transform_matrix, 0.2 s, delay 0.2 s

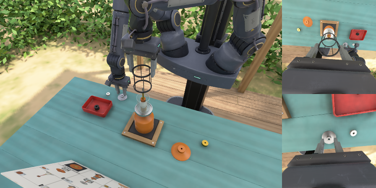R 438 -270 40, 0 0 -100, 21 -98 0, 32. L 532 -45 358, 0 0 -100, 21 -98 0, 69. Base. Camera 894 230 710, -55 -43 -72, -59 81 -4
right matrix: 0.977 0.212 0.002 0.438 0.212 -0.977 0.000 -0.270 0.002 0.001 -1.000 0.040; gripper: 0.032
left matrix: 0.977 0.215 0.002 0.532 0.215 -0.977 -0.002 -0.045 0.001 0.002 -1.000 0.358; gripper: 0.069
base: 0.000 0.000 0.000

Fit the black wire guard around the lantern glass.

right matrix: 0.977 0.212 0.002 0.438 0.212 -0.977 -0.001 -0.271 0.002 0.001 -1.000 0.033
left matrix: 0.977 0.215 0.002 0.531 0.215 -0.977 -0.002 -0.046 0.001 0.002 -1.000 0.323; gripper: 0.065
